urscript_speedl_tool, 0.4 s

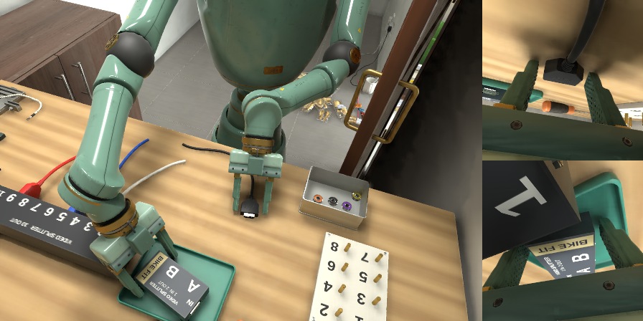R -125 585 251, 37 89 -25, 56 0 83, 79. L 57 591 404, -6 76 -65, 100 0 -10, 54. Camera 607, 4 74 67, 100 -6 0

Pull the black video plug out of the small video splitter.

speedl(in_tool([-0.027, 0.000, -0.084, 0.00, 0.00, 0.00]), a=5) # right
rq_move(71) # right
speedl(in_tool([-0.044, -0.002, -0.064, 0.00, 0.00, 0.00]), a=5) # left
rq_move(130) # left
